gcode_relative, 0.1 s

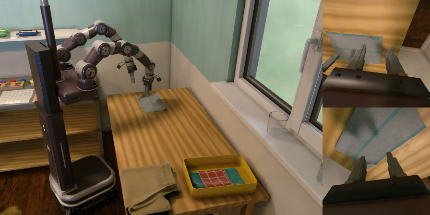R 561 -130 114, 3 14 -99, -84 -54 -10, 50. L 524 23 156, 7 -17 -98, 50 86 -11, 50. Base. Camera -583 -1749 1074, 54 69 -49, 79 -61 1

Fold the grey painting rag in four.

T1 G91 G1 X-0.6 Y-1.2 Z-1.0 A-0.3 B0.8 C1.1 S50.3
T2 G91 G1 X-3.8 Y-6.9 Z-5.1 A0.6 B-0.4 C-2.2 S49.6
